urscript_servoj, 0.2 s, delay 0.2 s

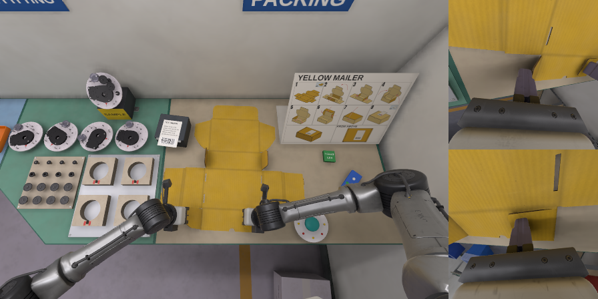R joints 36 40 -101 115 26 -59 106, 240 -113 22, 6 22 -97, -25 -94 -23, 0. L joints 19 41 -69 114 39 -64 50, 301 119 58, 4 -32 -95, -26 -92 30, 0. Torso joints 511. Base. Head -11 69. Camera 215 -11 834, 36 -7 -93, -20 -98 0
servoj([0.6243, 0.7014, -1.7682, 2.0055, 0.4543, -1.0357, 1.8494]) # right
rq_move(255) # right
servoj([0.3363, 0.7233, -1.1959, 1.9934, 0.6784, -1.1249, 0.8737]) # left
rq_move(255) # left
set_torso([0.511])
set_base([0.000, 0.000, 0.0000])
set_head([-0.1990, 1.1985])

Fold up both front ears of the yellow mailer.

servoj([0.6222, 0.6994, -1.7689, 1.9981, 0.4531, -1.0302, 1.8476]) # right
servoj([0.3921, 0.6211, -1.2369, 1.9578, 0.7866, -1.2164, 0.9055]) # left
set_base([0.000, 0.000, 0.0001])
set_head([-0.2018, 1.1972])
